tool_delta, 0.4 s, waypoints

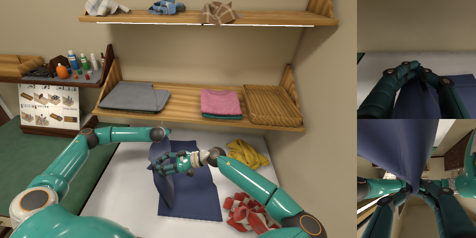R -90 571 464, -94 32 13, -14 -1 -99, 0, tips 0 -10 146, 12 7 146, -12 4 147. L -94 705 834, 6 57 82, 99 9 -14, 0, tips 0 6 145, 12 -3 147, -12 -7 146. Base. Camera 1601, -1 60 80, 100 1 0

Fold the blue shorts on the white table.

R492500511500498500500t500513494i500491497m500489495 L500495500500500500500t500472482i500524486m500522489 B500500500
